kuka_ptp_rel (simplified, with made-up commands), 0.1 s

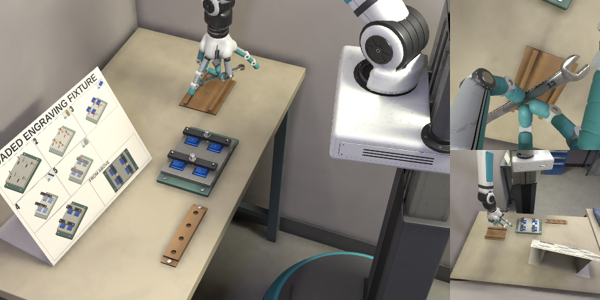R joints 31 48 104 0 29 14, 499 -268 113, 0 0 -100, 70 -72 0, 11, tips 0 -15 133, 112 -36 130, 8 11 133, -7 11 133, -110 -36 130. Torso joints 874. Base. Camera 198 1294 1364, 13 -70 -70, -98 -18 1

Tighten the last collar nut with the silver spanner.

PTP_REL {A1 0.01, A2 -0.09, A3 0.12, A4 0.01, A5 -0.06, A6 -0.02}
GRIP(0.0)
SET_base({forward 0.4, left 0.2, turn_left 0.01})
